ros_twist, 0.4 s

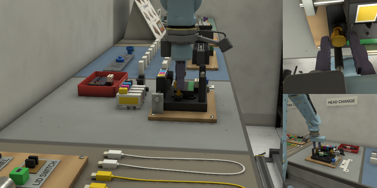R 443 97 924, 0 1 -100, 13 -99 -1, 27. Base. Camera 406 961 1141, 13 -95 -27, -99 -14 -1

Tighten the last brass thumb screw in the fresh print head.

twist: {linear: {x: 0.006, y: -0.006, z: 0.000}, angular: {x: 0.00, y: 0.00, z: -0.52}}
gripper: {position: 0.014}
cmd_vel: {linear: {x: 0.000, y: 0.000}, angular: {z: 0.000}}
